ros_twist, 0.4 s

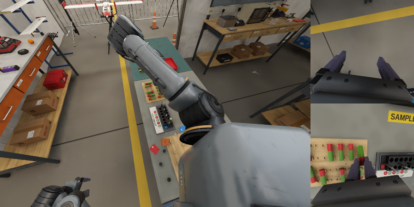R 162 -638 91, -23 8 -97, -52 84 19, 17. L 534 30 20, 0 0 -100, 0 100 0, 94. Base. Head -85 55. Camera 166 -72 717, 5 -57 -82, -100 -8 0

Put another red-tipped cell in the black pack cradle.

right_twist: {linear: {x: -0.061, y: 0.142, z: 0.027}, angular: {x: 0.40, y: -0.54, z: 0.17}}
right_gripper: {position: 0.000}
left_twist: {linear: {x: 0.000, y: 0.000, z: 0.000}, angular: {x: 0.00, y: 0.00, z: 0.00}}
left_gripper: {position: 0.094}
cmd_vel: {linear: {x: 0.000, y: 0.000}, angular: {z: 0.000}}
head: {pan: 0.00, tilt: 0.00}
